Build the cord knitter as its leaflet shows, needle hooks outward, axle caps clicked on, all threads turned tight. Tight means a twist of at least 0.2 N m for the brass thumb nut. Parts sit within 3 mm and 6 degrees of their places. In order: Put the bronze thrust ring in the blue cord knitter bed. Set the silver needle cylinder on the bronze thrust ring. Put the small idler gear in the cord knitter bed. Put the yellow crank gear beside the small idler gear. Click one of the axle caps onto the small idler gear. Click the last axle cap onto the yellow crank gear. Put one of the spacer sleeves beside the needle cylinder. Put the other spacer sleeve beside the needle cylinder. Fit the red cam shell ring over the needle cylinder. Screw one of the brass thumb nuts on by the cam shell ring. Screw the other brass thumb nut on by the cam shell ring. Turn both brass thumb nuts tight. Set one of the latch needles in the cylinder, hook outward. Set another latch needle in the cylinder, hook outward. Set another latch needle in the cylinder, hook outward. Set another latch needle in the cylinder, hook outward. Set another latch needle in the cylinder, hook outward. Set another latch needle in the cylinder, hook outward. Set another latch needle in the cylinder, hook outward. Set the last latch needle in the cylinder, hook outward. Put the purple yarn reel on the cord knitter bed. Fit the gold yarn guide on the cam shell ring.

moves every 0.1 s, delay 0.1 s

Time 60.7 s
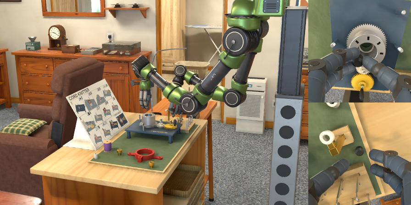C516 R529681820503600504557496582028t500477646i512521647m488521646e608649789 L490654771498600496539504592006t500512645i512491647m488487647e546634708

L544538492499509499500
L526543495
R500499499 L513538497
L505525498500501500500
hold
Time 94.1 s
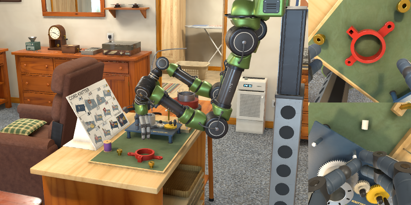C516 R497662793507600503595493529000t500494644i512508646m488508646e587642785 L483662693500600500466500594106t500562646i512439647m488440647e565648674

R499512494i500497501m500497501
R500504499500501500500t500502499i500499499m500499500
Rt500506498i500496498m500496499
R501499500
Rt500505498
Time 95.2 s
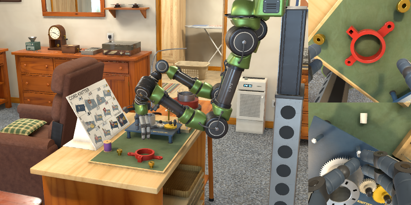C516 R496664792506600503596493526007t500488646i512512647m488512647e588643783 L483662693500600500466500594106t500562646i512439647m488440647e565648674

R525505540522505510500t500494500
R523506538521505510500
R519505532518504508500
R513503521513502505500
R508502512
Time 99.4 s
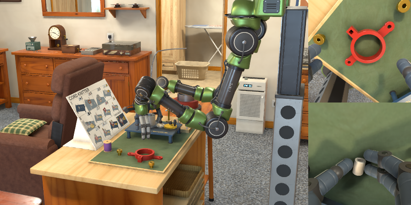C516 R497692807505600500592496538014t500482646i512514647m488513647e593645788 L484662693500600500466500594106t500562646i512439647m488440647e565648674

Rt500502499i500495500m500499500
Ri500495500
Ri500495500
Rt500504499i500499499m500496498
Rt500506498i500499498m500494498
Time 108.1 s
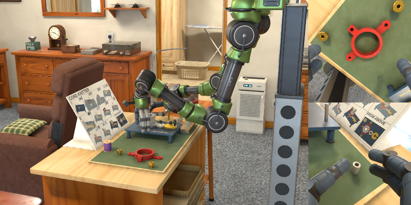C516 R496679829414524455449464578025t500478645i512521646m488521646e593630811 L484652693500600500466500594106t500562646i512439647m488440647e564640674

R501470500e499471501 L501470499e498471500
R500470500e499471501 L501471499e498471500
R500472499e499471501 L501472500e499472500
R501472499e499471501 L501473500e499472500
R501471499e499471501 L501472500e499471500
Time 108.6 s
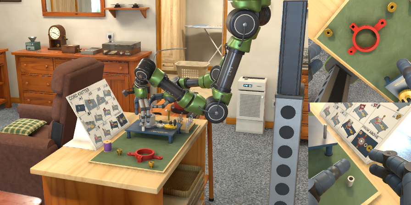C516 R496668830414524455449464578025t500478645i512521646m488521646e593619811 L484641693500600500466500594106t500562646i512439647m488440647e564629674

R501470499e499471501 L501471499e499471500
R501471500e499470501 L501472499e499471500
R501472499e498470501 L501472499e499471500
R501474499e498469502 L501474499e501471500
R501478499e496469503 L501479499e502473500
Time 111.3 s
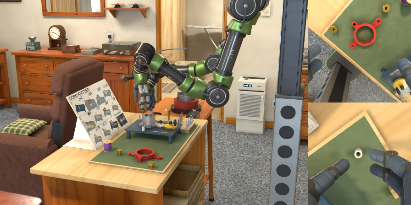C516 R486678825499600509581496558027t500477645i512522646m488521646e579601797 L483627693500600500466500594106t500562646i512439647m488440647e565614674

R500508499494511493500
L502499500
R502500499499501499500
hold
hold
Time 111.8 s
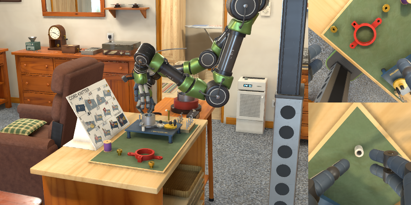C516 R486680825506600503586493550027t500477645i512522646m488521646e575598799 L484627693500600500466500594106t500562646i512439647m488440647e565614674

R501499500
R501500500
R501505500
R501512500
R501519500
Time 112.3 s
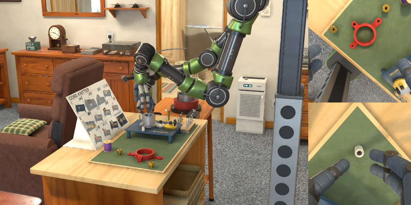C516 R486681825506600503586493550027t500477645i512522646m488521646e574597799 L483627693500600500466500594106t500562646i512439647m488440647e565614674

R501522500
R501522500
R501518500
R502513500
R502508500
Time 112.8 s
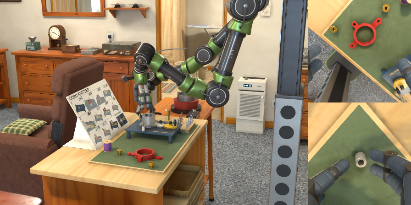C516 R486689825506600503586493550027t500477645i512522646m488521646e569593802 L483627693500600500466500594106t500562646i512439647m488440647e565614674

hold
hold
hold
Rt500504500i500496500m500497500
Rt500505500i500495500m500496500
Rt500505500m500496500
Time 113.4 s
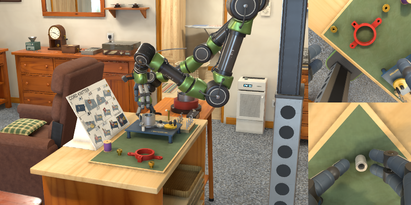C516 R486691825506600504586493550024t500479645i512520646m488520646e567591803 L484627693500600500466500594106t500562646i512439647m488440647e565614674

Rt500505500i500495500m500496500
Rt500505500i500495500m500496500
Rt500505500i500495500m500496500
Rt500505500i500495500m500496500
Rt500505500i500495500m500496500
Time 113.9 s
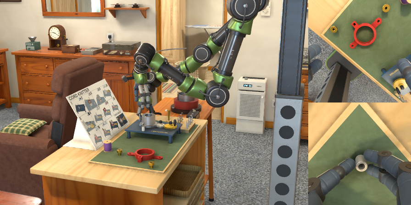C516 R486691825506600504586493550010t500487645i512513647m488514646e567591803 L483627693500600500466500594106t500562646i512439647m488440647e565614674

Rt500500499i500495500m500501500
Rt500502499i500499499m500498499
Rt500506497i500497498m500496498
Rt500505499i500499499m500497499
Rt500504499
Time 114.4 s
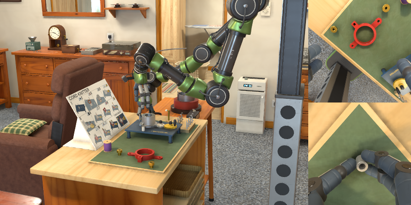C516 R486691825506600504586493550007t500488645i512511646m488514646e567591803 L483627693500600500466500594106t500562646i512439647m488440647e565614674

Ri500498499
Rm500497499
hold
hold
hold
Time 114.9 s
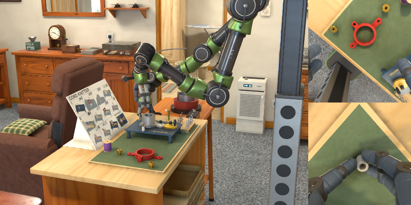C516 R486691825506600504586493550007t500489645i512511646m488514646e567591803 L483627693500600500466500594106t500562646i512439647m488440647e565614674

Ri500497499
Rm500496499
hold
Rt500504498
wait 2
R503489496500501500500
R504478491500502500500
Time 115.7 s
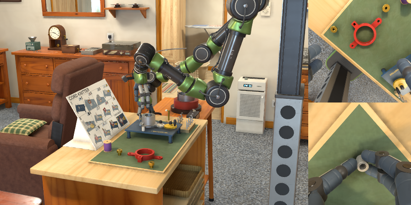C516 R486691825506600504586493550006t500489645i512511646m488514646e568591802 L483627693500600500466500594106t500562646i512439647m488440647e565614674

R509467477500505500500
R514460462500508500500
R518454447500512500500
R521450438500514500500
R521449434500515500500
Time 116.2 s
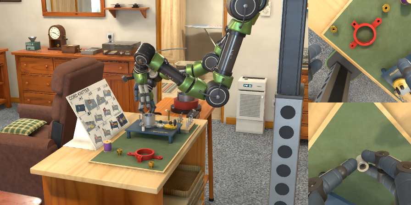C516 R489678814506600503590493543006t500489645i512511646m488514646e584606791 L484627693500600500466500594106t500562646i512439647m488440647e565614674

R521451435500515500500
R517468446500512500500
R513488461500509500500
R508501477
hold
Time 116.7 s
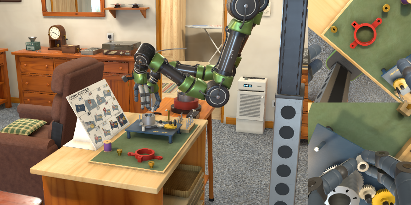C516 R496665793506600503596493527006t500489645i512511646m488514646e595611782 L484627693500600500466500594106t500562646i512439647m488440647e565614674

hold
hold
hold
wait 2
R501500501m500495498
hold
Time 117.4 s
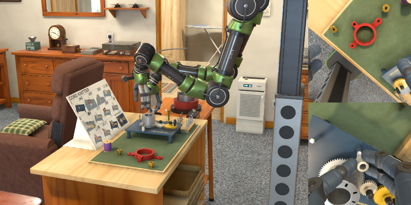C516 R496666791506600502596493526006t500489645i512511646m488514646e596611782 L483627693500600500466500594106t500562646i512439647m488440647e565614674

hold
hold
R500502500
R500504500
R499506500
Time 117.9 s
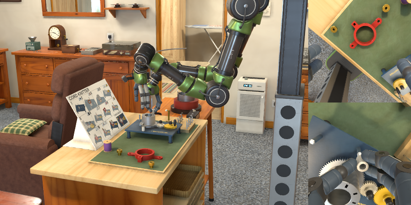C516 R496667791506600502596493526006t500489645i512511646m488513646e595611782 L483627693500600500466500594106t500562646i512439647m488440647e565614674

R500507500
R500511500
R501515500
R501518500
R501520500
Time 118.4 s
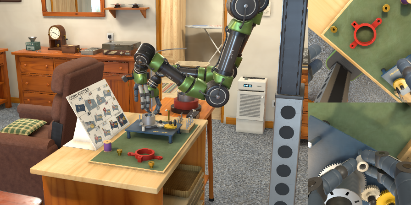C516 R496671791506600502596493526006t500489645i512511646m488513646e595611782 L483627693500600500466500594106t500562646i512439647m488440647e565614674

R501520500
R501520500
R501515500
R501511500t500503499m500497499
Rt500501500i500499500m500499500
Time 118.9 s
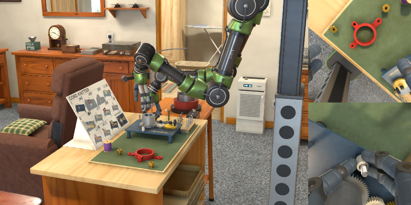C516 R496679791507600502596493526006t500489645i512511646m488513646e594611782 L483627693500600500466500594106t500562646i512439647m488440647e565614674

Rt500499500i500501500m500501500
Rt500498500i500502500m500502500
Rt500496500i500504500m500503500
Rt500495500i500505500m500504500
Rt500494500i500506500m500506500
Rm500502500
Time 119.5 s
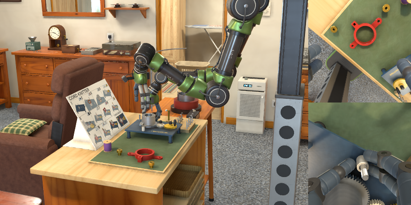C516 R496679791506600502596493526014t500485645i512515646m488517646e594611782 L483627693500600500466500594106t500562646i512439647m488440647e565614674

Rt500497500
hold
hold
hold
R501490501 L502508502
R502480501 L502519503500499500500
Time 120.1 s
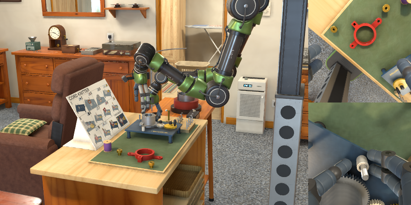C516 R496679791506600502596493526022t500480645i512519646m488519646e594611782 L483628693500600500466500594106t500562646i512439647m488440647e565614674

R503461504 L504535506500498500500
R507448510t500495500i500505500m500505500 L505549508499497500500
R515442526499500501500 L506562510499497500500
R524446543 L506571511499496500500
R533459559499500502500 L507576512
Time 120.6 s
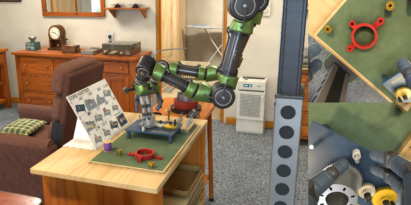C516 R499661797505600502596495526030t500476645i512523646m488523646e597612783 L485646696501600499463501593106t500562646i512439647m488440647e573615674

R539472570499500503500 L507577512499496501500
R542482576499500503500 L506574512499496501500
R542488576499500503500 L506568510499496501500
R538500569499500503500 L504555507
R532512558 L504542504
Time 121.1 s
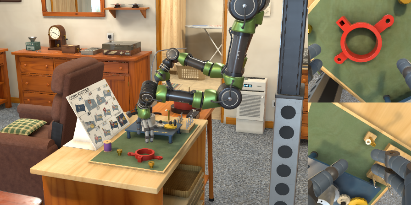C516 R512654822501600500597499526031t500475645i512524646m488524646e604613788 L486672700501600498458502591106t500562646i512439647m488440647e579616674

R522523539 L502526502
R513528522
R506522508
R503513502
hold
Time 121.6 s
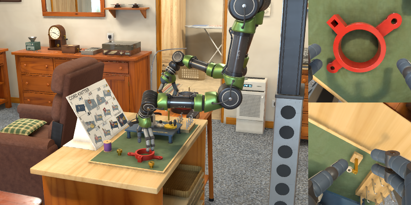C516 R519662835500600500597500526031t500475645i512524646m488524646e607614791 L487681701501600498458502591106t500562646i512439647m488440647e579616675

hold
hold
hold
L501506499
L501513499
L501520499
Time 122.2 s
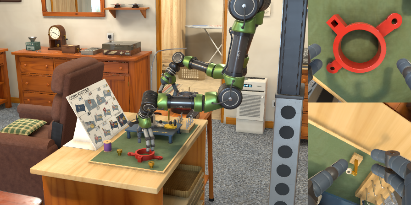C516 R519662834500600500597500526031t500475645i512524646m488524646e607614790 L487681701501600498458502591106t500562646i512439647m488440647e579616675

L500523499
L501522499
L501519499
L501513499
L500508500
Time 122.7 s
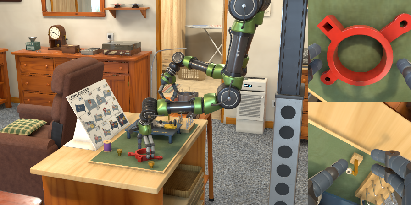C516 R519662834500600500597500526031t500475645i512524646m488524646e607614790 L487690701501600498458502591106t500562646i512439647m488440647e578616675

L500504500
hold
hold
Lt500497500i500504500m500504500
Lt500489500i500512500m500512500
Lt500489500i500512500m500512500
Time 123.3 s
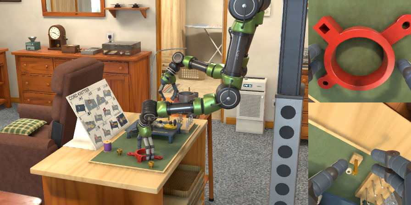C516 R519662834500600500597500526031t500475645i512524646m488524646e607614790 L487691701500600498458502591104t500562646i512440647m488440647e577616675

Lt500489500i500512500m500512500
Lt500498500i500501500m500501500
Lt500489500i500508500m500509500
Lt500476499i500518500m500518500
Lt500466496i500526498m500526498
Lt500468496
Lt500466495i500528497m500528497
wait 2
L501488500
L501476500
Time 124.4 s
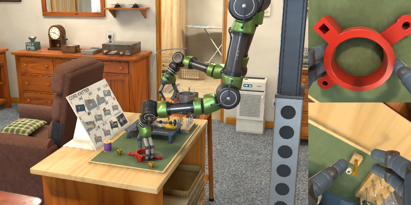C516 R519662834500600500597500526031t500475645i512524646m488524646e607614790 L487691701501600498458502591084t500551645i512450647m488450646e578616675

L501456502500501500500
L502442508500505500500
L502436523500514500500
L503440540500525500500
L504453557500536500500
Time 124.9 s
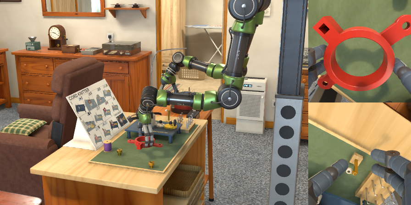C516 R519662834500600500597500526031t500475645i512524646m488524646e607614790 L487672706500600498468502595084t500551645i512450647m488450646e578616675

L504466570500543499500
L504476577500548499500
L504480581500550499500
L505482582501551500500
L505482583501551500500
